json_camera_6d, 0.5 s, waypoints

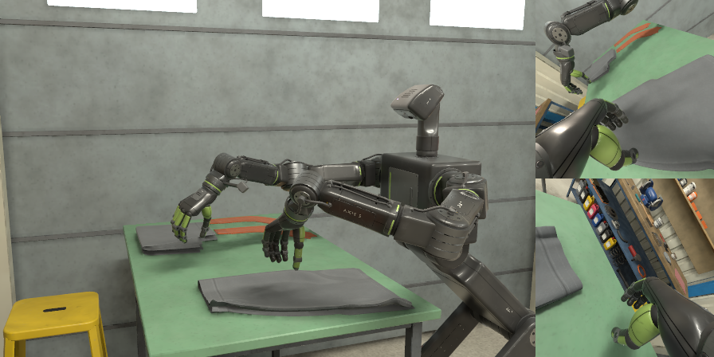R -212 163 1435, -15 94 31, -74 11 -67, 48, tips 15 15 124, 21 78 125, 4 78 125, -13 79 121, -28 81 110. L 52 198 1220, 0 99 17, 45 15 -88, 48, tips 15 -16 124, 21 -78 125, 4 -79 125, -12 -79 122, -28 -81 109. Base. Camera 1329, 0 -99 -16
{"right": {"position": [-0.212, 0.163, 1.435], "rotation": [0.662, 0.329, -0.674, -0.735, 0.108, -0.669], "gripper": 0.048, "thumb": [0.015, 0.015, 0.124], "index": [0.021, 0.078, 0.125], "middle": [0.004, 0.078, 0.125], "ring": [-0.013, 0.079, 0.121], "little": [-0.028, 0.081, 0.110]}, "left": {"position": [0.052, 0.198, 1.220], "rotation": [0.893, -0.075, 0.444, 0.451, 0.150, -0.880], "gripper": 0.048, "thumb": [0.015, -0.016, 0.124], "index": [0.021, -0.078, 0.125], "middle": [0.004, -0.079, 0.125], "ring": [-0.012, -0.079, 0.122], "little": [-0.028, -0.081, 0.109]}, "base": [0.000, 0.000, 0.000]}

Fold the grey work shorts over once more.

{"right": {"position": [-0.192, 0.186, 1.399], "rotation": [0.586, 0.174, -0.791, -0.809, 0.087, -0.581], "gripper": 0.048, "thumb": [0.015, 0.015, 0.124], "index": [0.021, 0.078, 0.125], "middle": [0.004, 0.078, 0.125], "ring": [-0.013, 0.079, 0.121], "little": [-0.028, 0.081, 0.110]}, "left": {"position": [-0.026, 0.209, 1.207], "rotation": [0.485, -0.185, 0.854, 0.874, 0.087, -0.478], "gripper": 0.048, "thumb": [0.015, -0.015, 0.124], "index": [0.021, -0.078, 0.125], "middle": [0.004, -0.078, 0.125], "ring": [-0.012, -0.079, 0.122], "little": [-0.028, -0.081, 0.109]}, "base": [0.000, 0.000, 0.000]}
